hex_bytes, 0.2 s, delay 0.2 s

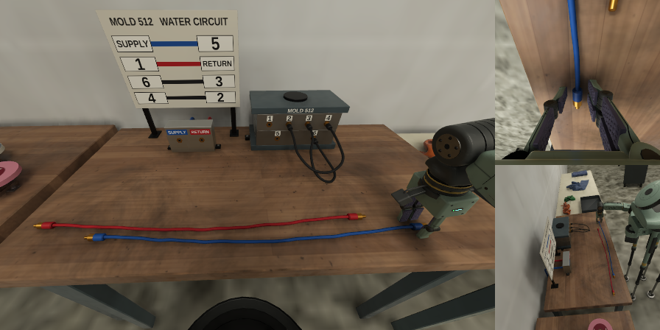R 418 394 243, 24 97 1, -4 0 100, 36. Base. Head -2 40. Camera 417, 0 64 77, 100 0 0

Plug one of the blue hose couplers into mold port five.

800800800800800800FFF800800800800800
